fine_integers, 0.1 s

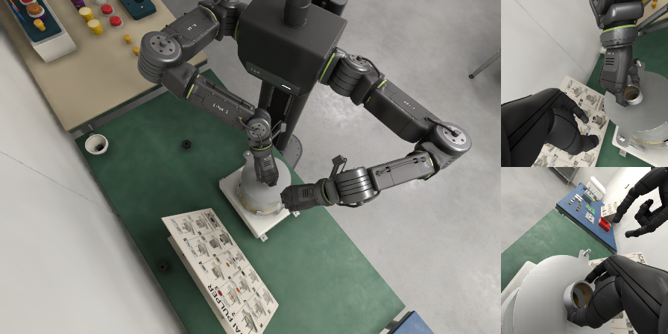R 404 144 1012, 0 -1 -100, 63 78 -1, 25, tips 12 13 105, 12 63 105, 6 38 53, -9 36 47, -18 35 43. L 459 238 1102, 0 0 -100, -50 87 0, 12, tips 13 -22 105, 13 -57 105, 5 -37 62, -9 -34 55, -18 -32 50. Base. Camera 711 188 1844, -35 -12 -93, -49 87 7
40377,14402,101229,10498,29537,-149,2525,1227,1275,10461,1214,6331,10516,566,3789,5261,-869,3615,4670,-1829,3525,4302,45877,23804,110194,8138,-30326,47,1166,1304,-2232,10479,1275,-5661,10492,516,-3654,6232,-854,-3363,5541,-1829,-3237,4959,0,0,0

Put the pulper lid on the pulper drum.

40096,14420,101352,10495,29521,-115,1013,1499,4416,9554,1638,3408,9520,567,3791,5253,-895,3549,4699,-1795,3525,4315,45854,23802,110271,8137,-30331,59,1108,1305,-2242,10479,1263,-5629,10484,493,-3632,6226,-858,-3354,5542,-1783,-3245,4886,-3,11,-1
